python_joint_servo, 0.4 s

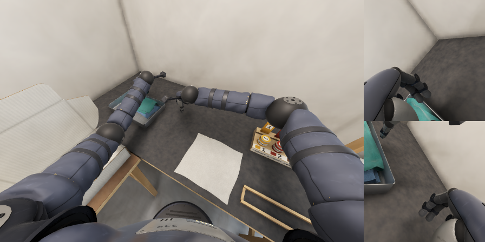R joints 82 11 -96 79 -138 57 -112, 644 63 952, 13 4 -99, 95 29 14, 46, tips 15 16 125, 24 78 125, 6 77 126, -10 40 66, -22 39 59. L joints 56 13 -27 55 -11 -70 54, 780 307 959, 22 16 -96, -77 -58 -27, 36, tips 15 -21 125, 24 -72 125, 6 -72 125, -10 -40 66, -22 -39 59. Torso joints 730. Base. Head 5 50. Camera 129 10 1436, 64 5 -77, 9 -100 0
right.servo_j([1.434, 0.197, -1.683, 1.383, -2.401, 0.995, -1.959])
right.gripper.move(0.046)
right.move_thumb(0.015, 0.016, 0.125)
right.move_index(0.024, 0.078, 0.125)
right.move_middle(0.006, 0.077, 0.126)
right.move_ring(-0.010, 0.040, 0.066)
right.move_little(-0.022, 0.039, 0.059)
left.servo_j([0.975, 0.219, -0.472, 0.952, -0.200, -1.222, 0.937])
left.gripper.move(0.036)
left.move_thumb(0.015, -0.021, 0.125)
left.move_index(0.024, -0.072, 0.125)
left.move_middle(0.006, -0.072, 0.125)
left.move_ring(-0.010, -0.040, 0.066)
left.move_little(-0.022, -0.039, 0.059)
torso.move(0.730)
base.move(0.000, 0.000, 0.000)
head.move(0.086, 0.871)

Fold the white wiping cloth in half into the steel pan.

right.servo_j([1.434, 0.201, -1.683, 1.386, -2.402, 0.993, -1.959])
right.gripper.move(0.047)
right.move_little(-0.021, 0.040, 0.058)
left.servo_j([0.977, 0.216, -0.473, 0.949, -0.198, -1.217, 0.932])
left.move_ring(-0.010, -0.040, 0.065)
left.move_little(-0.021, -0.040, 0.058)
base.move(-0.043, 0.004, -0.205)
head.move(0.088, 0.872)
